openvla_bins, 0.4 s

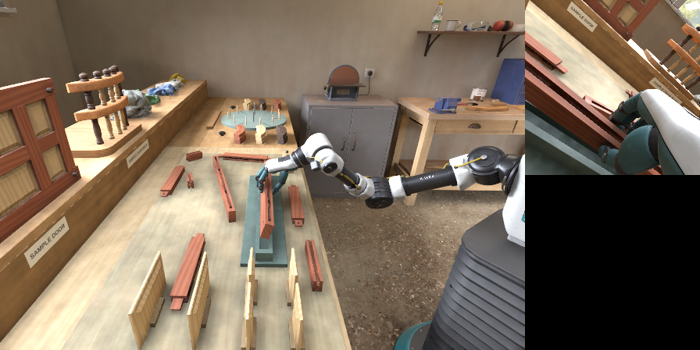R 17 51 999, -34 84 43, -94 -29 -17, 19, tips 15 31 124, 21 65 125, 4 65 125, -13 65 122, -27 65 109. Base. Camera 598, 1 -90 -44

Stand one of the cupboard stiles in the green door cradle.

128 132 130 127 127 125 11 128 128 128 128 128 128 128 128 128 128 128 128 128 128 128 128 128 128
